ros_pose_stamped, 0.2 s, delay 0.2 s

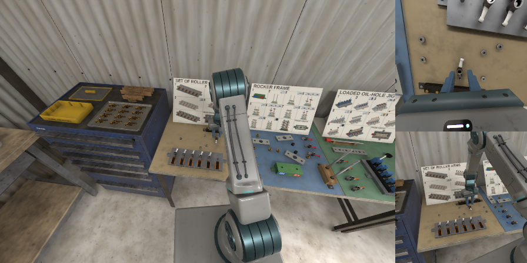R 597 -18 48, -1 1 -100, -1 100 1, 30. Base. Head -4 48. Camera 2 145 756, 67 -5 -74, -7 -100 0
pose: {position: {x: 0.5966, y: -0.0179, z: 0.0483}, orientation: {x: 0.006, y: -1.000, z: -0.007, w: 0.005}}
gripper: {position: 0.0297}
base: {forward: 0.0000, left: 0.0000, turn_left: 0.000}
head: {pan: -0.072, tilt: 0.838}

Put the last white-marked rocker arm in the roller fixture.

pose: {position: {x: 0.5976, y: -0.0186, z: 0.0467}, orientation: {x: -0.002, y: -1.000, z: -0.007, w: 0.005}}
